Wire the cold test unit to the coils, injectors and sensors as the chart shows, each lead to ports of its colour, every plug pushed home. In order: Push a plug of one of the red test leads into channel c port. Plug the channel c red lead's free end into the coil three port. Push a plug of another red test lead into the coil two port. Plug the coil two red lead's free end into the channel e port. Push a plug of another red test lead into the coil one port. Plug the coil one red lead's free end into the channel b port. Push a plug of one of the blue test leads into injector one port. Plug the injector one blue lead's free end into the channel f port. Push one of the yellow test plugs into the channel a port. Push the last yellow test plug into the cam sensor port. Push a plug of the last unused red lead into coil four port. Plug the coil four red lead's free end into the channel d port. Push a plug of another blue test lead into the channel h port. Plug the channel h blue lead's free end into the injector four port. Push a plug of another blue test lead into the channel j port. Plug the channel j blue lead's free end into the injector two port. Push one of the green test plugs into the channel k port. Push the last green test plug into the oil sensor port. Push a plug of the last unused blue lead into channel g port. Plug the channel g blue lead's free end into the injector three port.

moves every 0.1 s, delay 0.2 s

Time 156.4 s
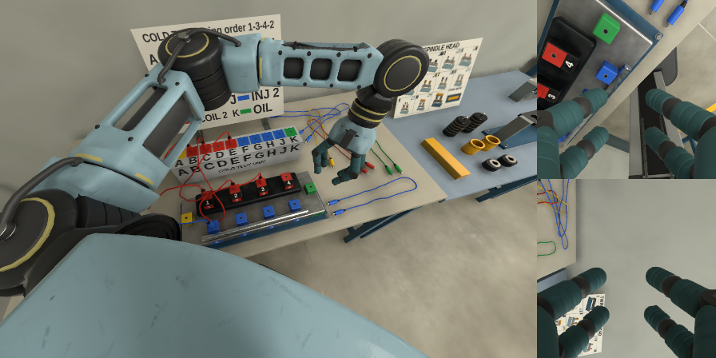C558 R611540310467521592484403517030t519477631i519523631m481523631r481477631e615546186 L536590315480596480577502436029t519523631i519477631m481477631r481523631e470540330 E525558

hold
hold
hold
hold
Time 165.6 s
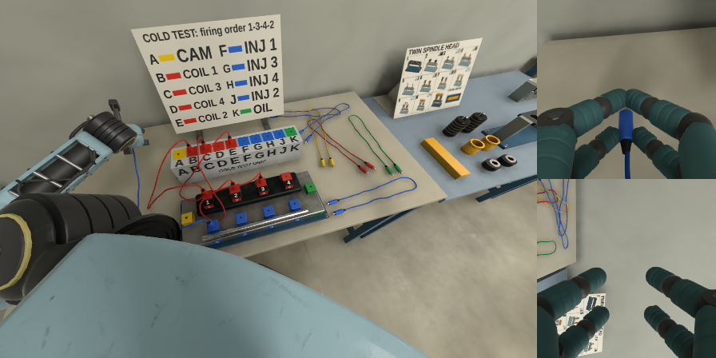C558 R611540311467521592485403517030t519477631i519523631m481523631r481477631e615546187 L395603359454571553589532533000t519505630i519494630m481488631r481512631e380570265 E525558

L563469493477509500500e506471570
L563472491478510499500
L563474491478510498500
L562479492478510497500
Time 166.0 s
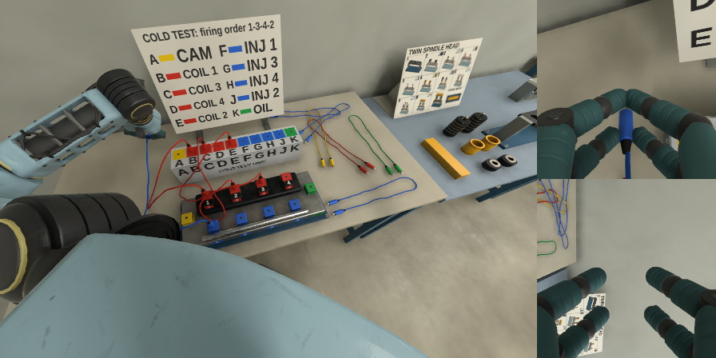C558 R611540311467521592485403517030t519477631i519523631m481523631r481477631e615546187 L416593356459583538591539514000t519505630i519494630m481488631r481512631e381561287 E525558

L561484495477511496500
L560489499477511495500
L559494503478512494500
L557497507479512493500
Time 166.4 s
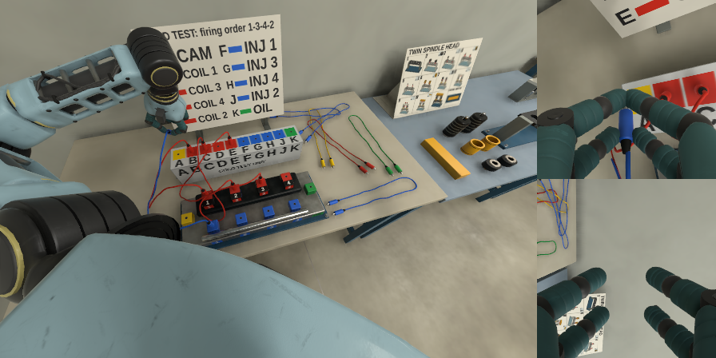C558 R611540311467521592485403517030t519477631i519523631m481523631r481477631e615546187 L436587354464591520592538493000t519505630i519494630m481488631r481512631e390546306 E525558

L555498511479512492500e543470536
L554499516480512491500
L553499521481512490500
L551502525482513490500
